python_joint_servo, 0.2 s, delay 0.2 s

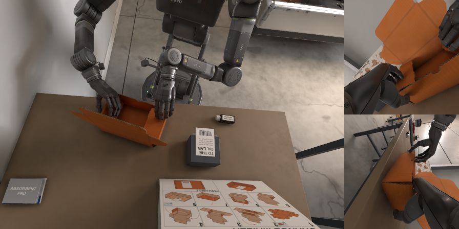R joints 36 42 -38 93 82 -43 -89, 565 -176 838, 70 11 -70, -5 99 10, 52, tips 15 15 124, 22 86 125, 4 79 125, -13 79 122, -28 81 109. L joints 37 12 -59 110 -24 -94 58, 500 40 872, 43 18 -89, -89 -9 -45, 48, tips 15 -17 124, 21 -78 125, 3 -83 125, -13 -74 121, -28 -75 109. Torso joints 275. Base. Camera 823 119 1570, -42 -4 -90, -31 95 10
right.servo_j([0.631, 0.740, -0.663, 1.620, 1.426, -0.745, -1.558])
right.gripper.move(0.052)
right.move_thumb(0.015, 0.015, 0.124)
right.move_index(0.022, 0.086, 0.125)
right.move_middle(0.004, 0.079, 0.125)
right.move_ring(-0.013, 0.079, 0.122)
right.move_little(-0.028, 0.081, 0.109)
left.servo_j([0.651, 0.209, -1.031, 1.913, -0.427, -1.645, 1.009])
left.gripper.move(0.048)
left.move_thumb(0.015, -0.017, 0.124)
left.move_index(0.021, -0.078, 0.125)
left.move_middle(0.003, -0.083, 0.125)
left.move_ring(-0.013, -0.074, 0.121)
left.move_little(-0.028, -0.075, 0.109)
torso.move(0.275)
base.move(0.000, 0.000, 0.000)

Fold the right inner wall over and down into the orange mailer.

right.servo_j([0.742, 0.711, -0.713, 1.545, 1.425, -0.910, -1.452])
right.gripper.move(0.051)
right.move_index(0.021, 0.084, 0.125)
right.move_middle(0.004, 0.078, 0.125)
left.servo_j([0.641, 0.213, -1.023, 1.892, -0.395, -1.637, 1.011])
left.gripper.move(0.033)
left.move_thumb(0.015, -0.019, 0.124)
left.move_index(0.021, -0.077, 0.125)
left.move_middle(0.004, -0.075, 0.125)
left.move_ring(-0.013, -0.072, 0.121)
